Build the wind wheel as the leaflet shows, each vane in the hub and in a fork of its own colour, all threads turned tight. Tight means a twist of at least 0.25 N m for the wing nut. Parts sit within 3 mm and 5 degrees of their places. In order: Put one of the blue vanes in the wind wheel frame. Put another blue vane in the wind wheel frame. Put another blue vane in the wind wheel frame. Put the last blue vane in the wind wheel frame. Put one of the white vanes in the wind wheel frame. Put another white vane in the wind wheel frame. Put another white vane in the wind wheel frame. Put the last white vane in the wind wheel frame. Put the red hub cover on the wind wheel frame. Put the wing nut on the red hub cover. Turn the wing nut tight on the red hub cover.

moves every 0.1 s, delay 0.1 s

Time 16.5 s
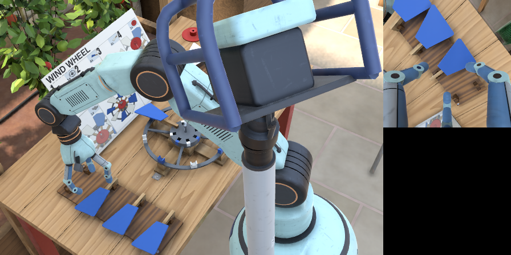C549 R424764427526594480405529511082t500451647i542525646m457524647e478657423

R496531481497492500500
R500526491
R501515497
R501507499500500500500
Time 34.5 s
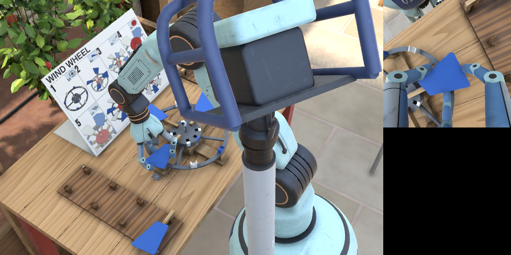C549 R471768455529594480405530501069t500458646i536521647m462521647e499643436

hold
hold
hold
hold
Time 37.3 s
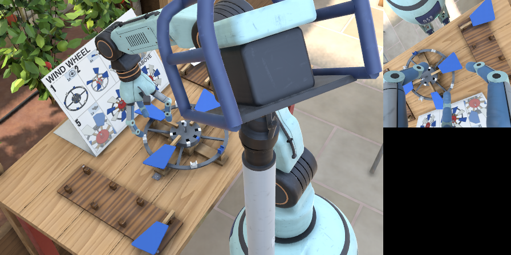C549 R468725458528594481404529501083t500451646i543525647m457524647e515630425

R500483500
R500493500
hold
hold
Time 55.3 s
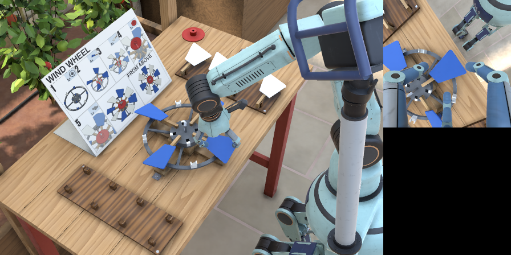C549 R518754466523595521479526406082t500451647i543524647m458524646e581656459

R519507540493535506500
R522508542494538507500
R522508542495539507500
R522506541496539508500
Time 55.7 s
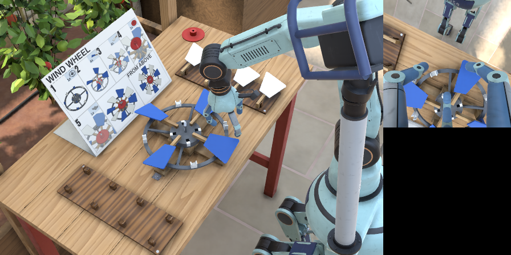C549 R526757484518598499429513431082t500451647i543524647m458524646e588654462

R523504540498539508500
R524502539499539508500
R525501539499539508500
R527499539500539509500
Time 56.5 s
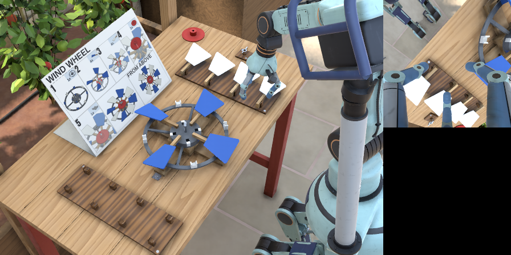C549 R549757519482598496411485544082t500451647i543524647m458524646e597652456

R540493536505538508500
R539497532505536507500
R535503528505531507500
R526512521504522505500
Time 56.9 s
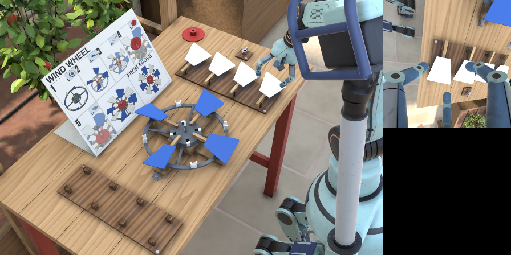C549 R566755535472595515449472581082t500451647i543524647m458524646e597652452

R514521513502513502500
R504521506501506500500
R500515502
R499507500
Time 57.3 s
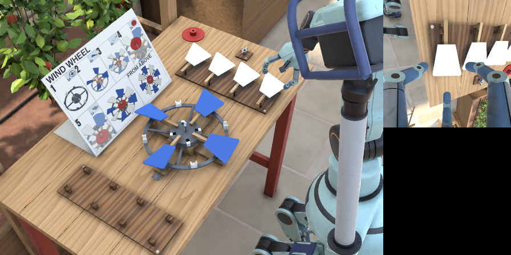C549 R569763539472594520461469587082t500451647i543524647m458524646e596652457

hold
R499501500
hold
hold
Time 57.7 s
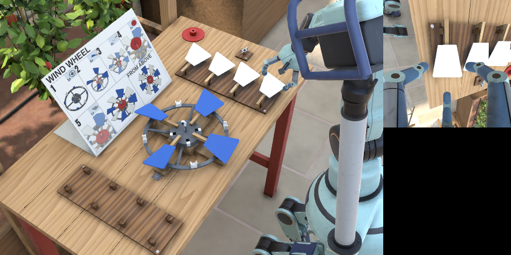C549 R569764539472594520460469587082t500451647i543524647m458524646e596652457

hold
hold
hold
R497509501500499499500
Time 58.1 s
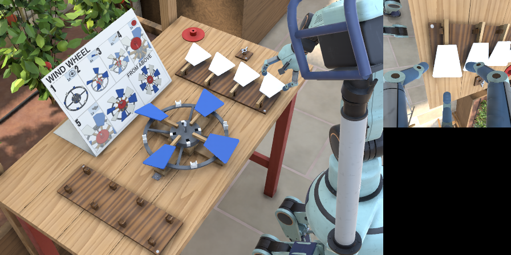C549 R569764539472594520460469586082t500451647i543524647m458524646e596652457

R493518503
R492522505
R493521505501500500500
R496516503
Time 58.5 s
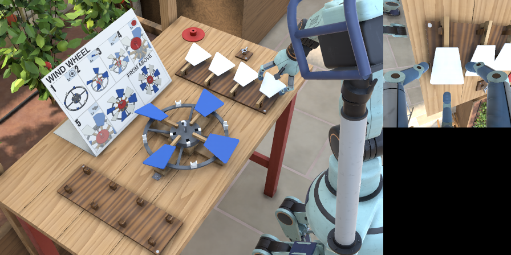C549 R566773540473594520459470586082t500451647i543524647m458524646e593654466

R498509501
R499504501
hold
hold
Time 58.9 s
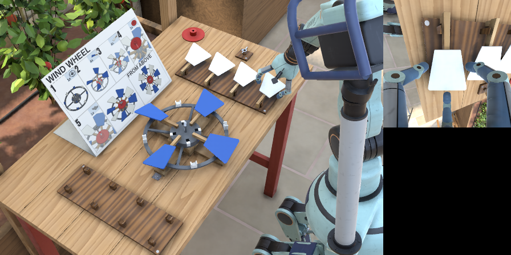C549 R565775541473594521459469586082t500451647i543524647m458524646e593654468

hold
R500500500t500505500i496498500m504498500
R499501500
Rt500505500i496498500m504498500
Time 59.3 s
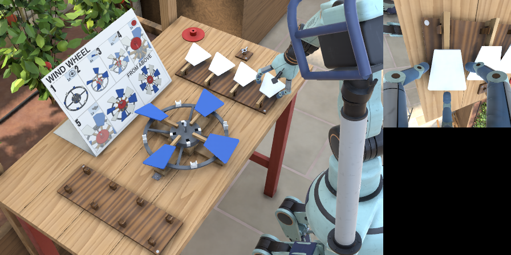C549 R565775541473594521459469586077t500454647i540523647m460523646e593654468

Rt500505500i496498500m504498500
Rt500505500i495497500m504498500
Rt500502500i497498500
Rt500504499i494496499m506497499
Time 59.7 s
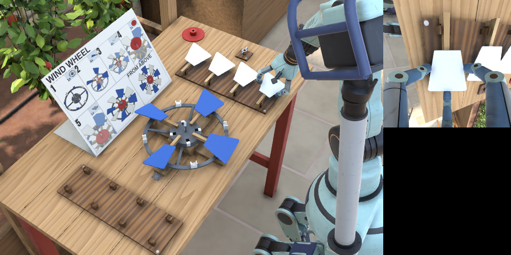C549 R565776541473594521459469586071t500457647i538522647m462522647e593654468

hold
R500499500m505497499
R500497501
R500495501
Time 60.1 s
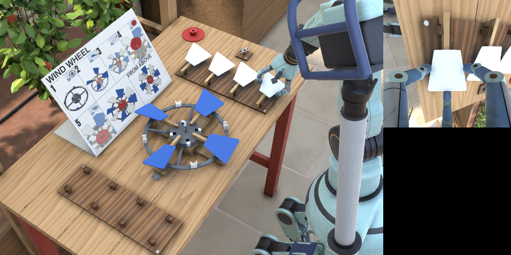C549 R565775541473594521459469586070t500457647i537522647m463521646e593654468

R499492501
R498483501499500501500
R496472501499499501500
R496464500500498500500
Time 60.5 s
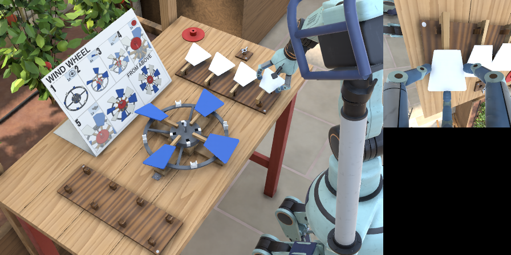C549 R564769541472594520459469586070t500457647i537522647m463521646e594653465

R495461498500495499500
R488467494500486497500
R478476489500477495500
R469488485499469494500
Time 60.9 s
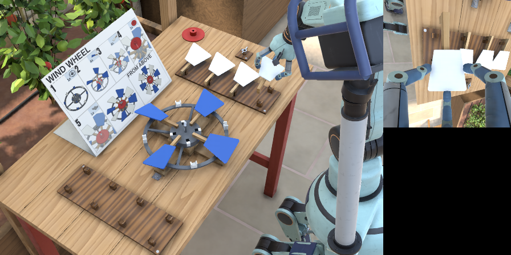C549 R559753538473595515441471575069t500457647i537522647m463521646e596652455

R463497482499462494500
R461501479499459495500
R462502477500460496500
R464502476500459497500
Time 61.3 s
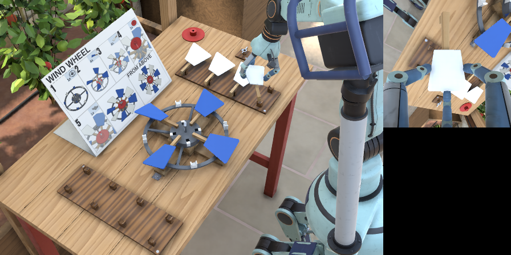C549 R542753529477597499407479528069t500457647i537522647m463521646e594653461

R466502475499459497500
R467502473499459497500
R468501471499459498500
R469500469499459498500
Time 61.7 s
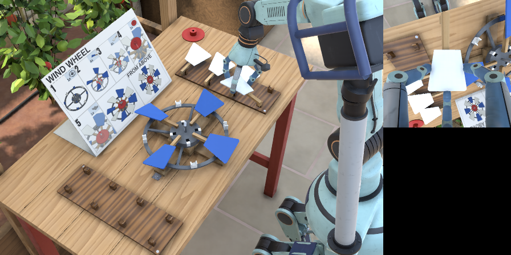C549 R528753516487598487407483467069t500457647i537522647m463521646e589654466

R471500469499460498500
R473499468498459499500
R474499467498459499500
R476499466498460498500
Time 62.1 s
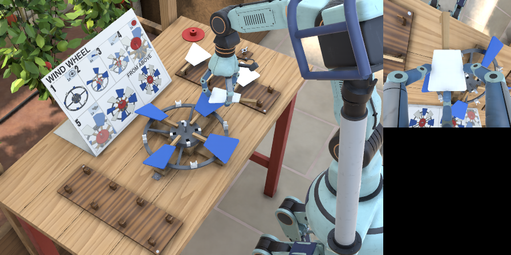C549 R517753502501598481444485418069t500457647i537522647m463521646e582657469

R477498465497460498500
R478497464497459499500
R479497463497459499500i495495498
R481496461497459498500
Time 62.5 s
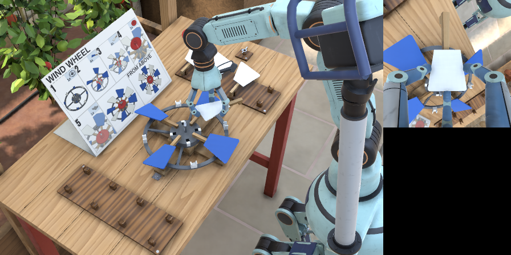C549 R507751486516597483503483402069t500457647i537521647m463521646e574660468

R482496460496459498500
R484495460496460498500
R485494459496460497500
R487496458496460497500
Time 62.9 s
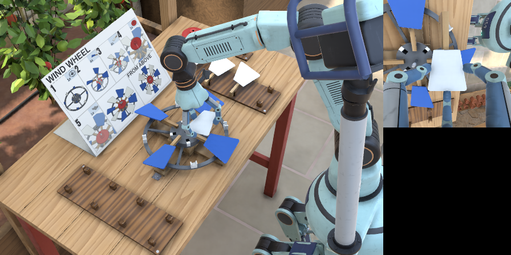C549 R501749468528596492559476423069t500457647i538521646m463521646e565663463

R489500459496462497500i495497499m504497499
R491511463497467497500
R493523471497474497500
R496529483498484498500
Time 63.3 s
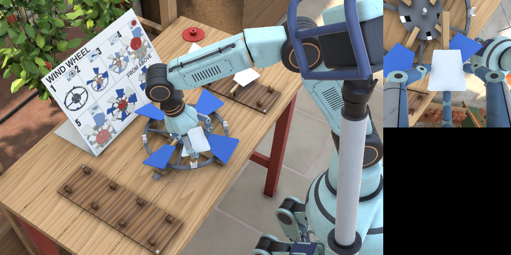C549 R497754452534594504588470462069t500457647i537521646m463521646e558667457

R499529492499493500500
R501520498
R501511500
hold
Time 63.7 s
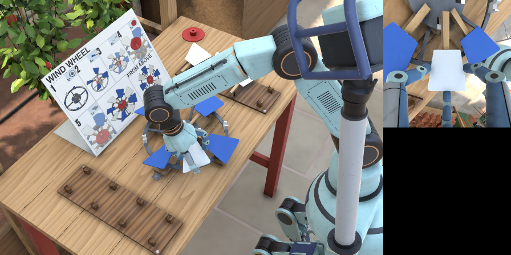C549 R497763450534594505590469468069t500457647i537521646m463521646e555669456

R500501500
hold
hold
hold
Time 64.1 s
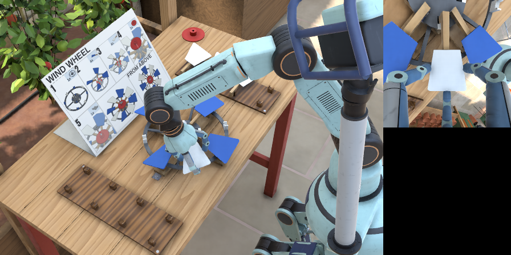C549 R497763450534594505590469468069t500457647i537521646m463521646e555669456

hold
hold
hold
hold
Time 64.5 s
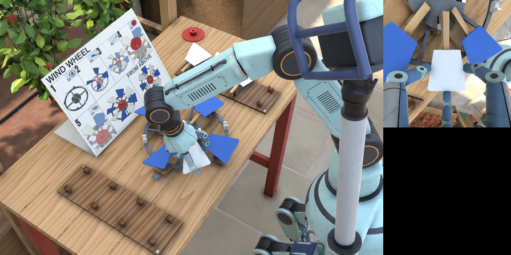C549 R497763450534594505590469468069t500457647i537521646m463521646e555669456

R500503501
R499505501499501500500
R499504500
R500503500
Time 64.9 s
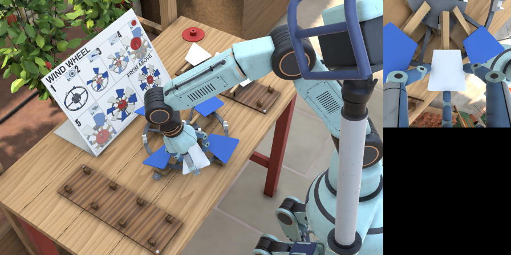C549 R496765450534594504589469468069t500457647i537521646m463521646e554670456

R500503500
R500503500
R500503500
R500504500
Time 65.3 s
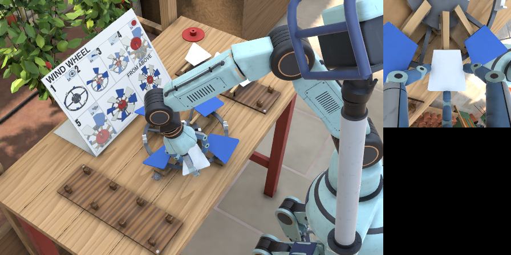C549 R496766450534594504589469468069t500457647i537521646m463521646e554670456

R500504500
R500504501
R500503501
R500502500
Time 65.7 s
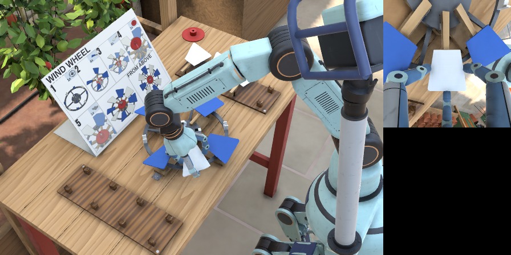C549 R497768451534594504589469468069t500457647i537521646m463521646e553670456

hold
hold
hold
Rt500505499i495496500m503498500
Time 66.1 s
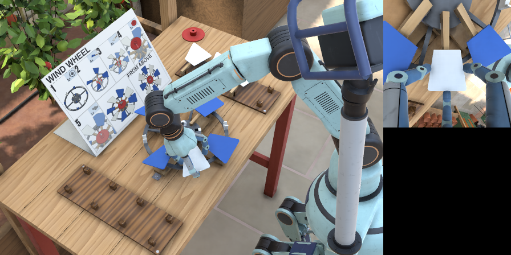C549 R497768451534594504589469468069t500457647i537521646m463521646e553670456

hold
hold
hold
Rt500503500i497497500m502499500
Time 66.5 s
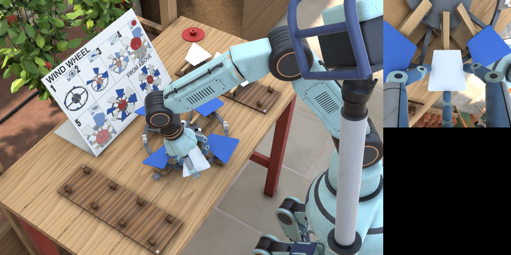C549 R497768451534594504589469468070t500457646i538521647m463521646e553670456

Rt500501500i499499500m501500500
Rt500498500i501501500m499501500
Rt500496500i503502500m497502500
Rt500494500i505503500m495503500
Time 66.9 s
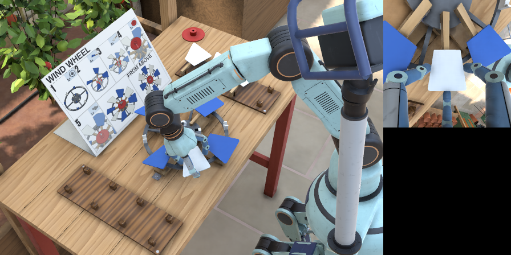C549 R497768451534594504589469468072t500456647i539522647m462522647e553670456

Rt500494500
Rt500495500i502502500
Rt500496500
R499500500500500499500
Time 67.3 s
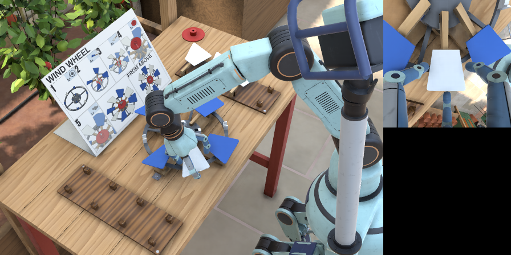C549 R497768451534594504589469468082t500451647i542525647m458524647e553670456

R498497500
R496492500
R493482499
R492474500500501500500t500501500
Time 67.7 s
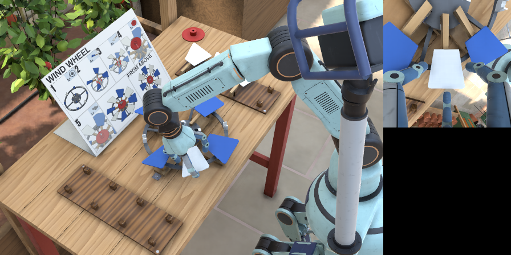C549 R495764450534594504589469468083t500449647i542525647m458524647e553670456

R493472504502505501500t500502500
R497476510505511502500
R505486519508520504500
R513495527510528506500
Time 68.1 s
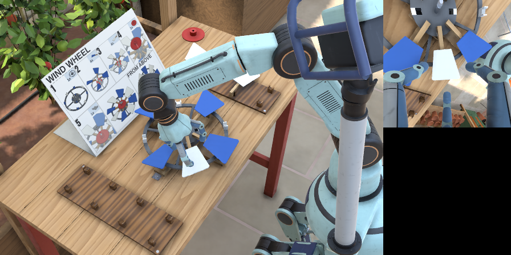C549 R494754455531595505583475450082t500451647i542525647m458524647e557668457

R518499534512534507500
R520501535512537508500
R520502535512538509500
R520502536511538509500
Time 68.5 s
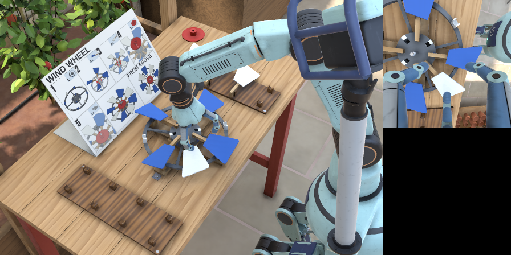C549 R501754468523597506551493414082t500451647i542525647m458524647e566663461

R520502536510538509500
R520503536509539509500
R520502535508538509500
R520502536507538510500
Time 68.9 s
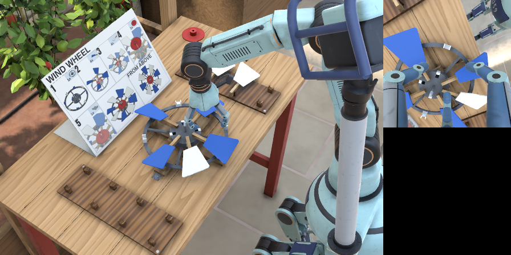C549 R509755485514599509494510401082t500451647i542525647m458524647e577658463

R521502536506539511500
R521502536505539511500
R520502536504538510500
R520503536503539510500
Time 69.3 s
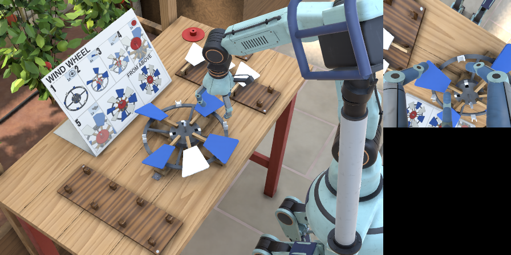C549 R519757503502599512432510428082t500451647i542525647m458524647e588654463

R520502535503539511500
R520502536502539512500
R520502536501538512500
R520503536499538512500
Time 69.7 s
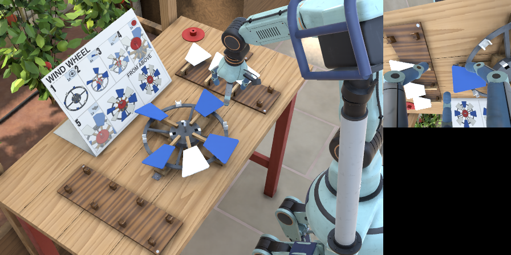C549 R527758519492599515402495480082t500451647i542525647m458524647e592653463

R521503536498538512500
R521502536498538512500
R520502536497538512500
R520503536495538513500
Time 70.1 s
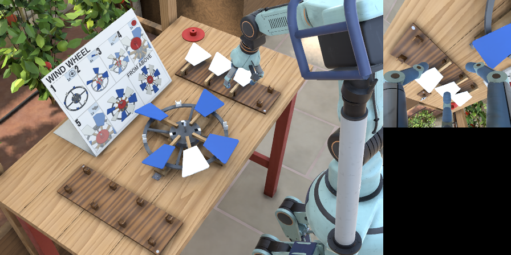C549 R536759535483597517410478538082t500451647i542525647m458524647e591654464

R520505537495538514500
R518508534495535513500
R515517530495530511500
R510525525496522508500
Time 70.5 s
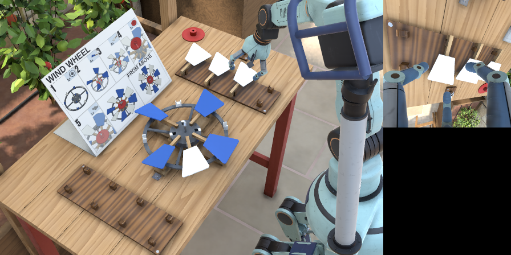C549 R543763550474595520448469579082t500451647i542525647m458524647e589656472

R504529516497513505500
R499527508499506502500
R498518503
R499509501
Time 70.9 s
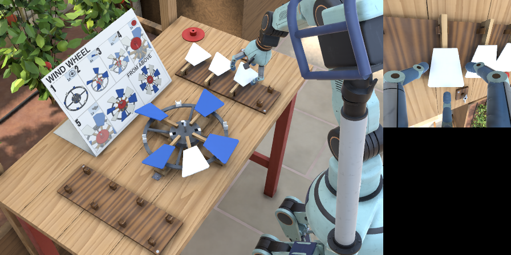C549 R544774555473594520460470586082t500451647i542525647m458524647e586659480

hold
hold
hold
hold
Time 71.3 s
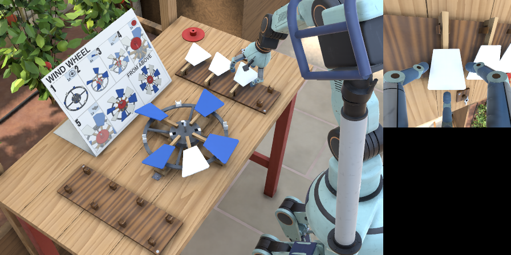C549 R544775555473594520460470586082t500451647i542525647m458524647e585659481

hold
hold
hold
R499502500t500505500i496497500m504498500
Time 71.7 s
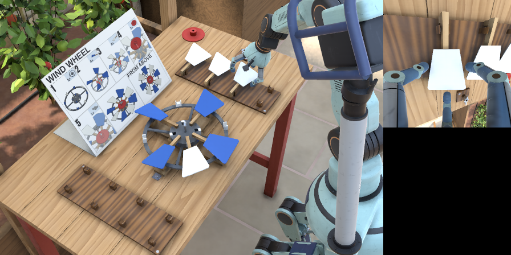C549 R544775555473594520460470586082t500451647i542525647m458524647e585659481

R499503500
R499502500t500505500i496497500m504498500
Rt500505500i495497500m504497500
Rt500505500m504497500
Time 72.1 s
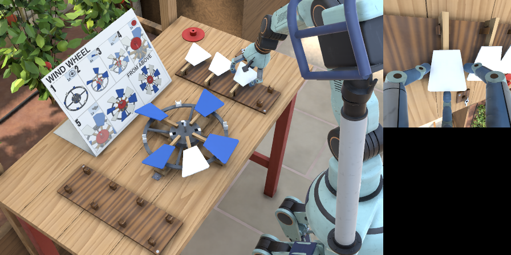C549 R543776555473594520460470586072t500456647i538522647m462522647e585660481

Rt500503499i496498499m504498499
Rt500504499i494497499m505497499
hold
R500499500i495497499
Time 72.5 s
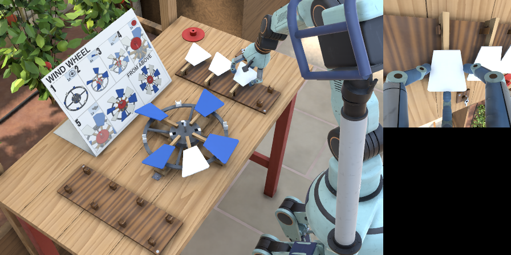C549 R543776555473594520460470586070t500457646i537522647m463521646e585660481

R500497500
R500495500
R500492500
R500482500
